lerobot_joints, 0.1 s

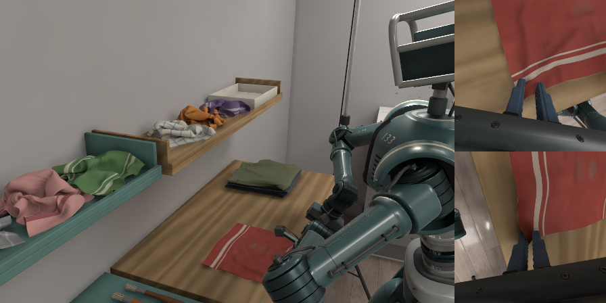R joints 64 42 -115 134 -163 82 13, 312 -129 819, 47 4 -88, 88 7 47, 9. L joints 60 48 -105 132 -157 66 69, 328 105 824, 39 -24 -89, -51 -86 1, 18. Torso joints 426. Base. Camera 138 973 1509, 37 -87 -33, -92 -39 1
{"right_j1.pos": 63.8, "right_j2.pos": 41.8, "right_j3.pos": -114.8, "right_j4.pos": 134.3, "right_j5.pos": -162.7, "right_j6.pos": 81.6, "right_j7.pos": 13.3, "right_grip.pos": 8, "left_j1.pos": 59.5, "left_j2.pos": 47.8, "left_j3.pos": -104.7, "left_j4.pos": 132.0, "left_j5.pos": -156.6, "left_j6.pos": 66.1, "left_j7.pos": 68.9, "left_grip.pos": 16, "t1.pos": 425.8, "forward.pos": 0.0, "left.pos": 0.0, "turn_left.pos": 0.0}

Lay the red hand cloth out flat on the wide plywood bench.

{"right_j1.pos": 64.1, "right_j2.pos": 42.2, "right_j3.pos": -114.5, "right_j4.pos": 135.9, "right_j5.pos": -162.3, "right_j6.pos": 82.8, "right_j7.pos": 13.4, "right_grip.pos": 15, "left_j1.pos": 60.1, "left_j2.pos": 48.2, "left_j3.pos": -104.3, "left_j4.pos": 133.0, "left_j5.pos": -155.7, "left_j6.pos": 66.7, "left_j7.pos": 68.7, "left_grip.pos": 17, "t1.pos": 425.9, "forward.pos": 0.0, "left.pos": -0.1, "turn_left.pos": 0.0}
